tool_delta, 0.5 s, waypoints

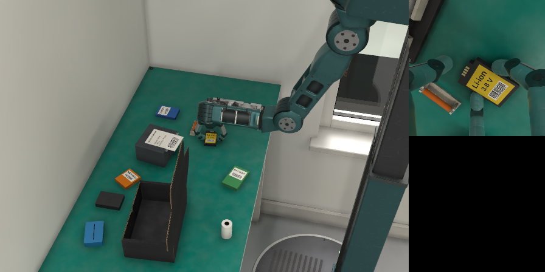R 23 1318 1430, 3 97 24, -14 25 -96, 54, tips 0 -42 153, 26 15 154, -29 16 154. Base. Camera 1340, 0 68 73, 100 0 0

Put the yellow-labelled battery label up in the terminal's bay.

R490459474488479562485t500500500i483490493m518490493 B500500500
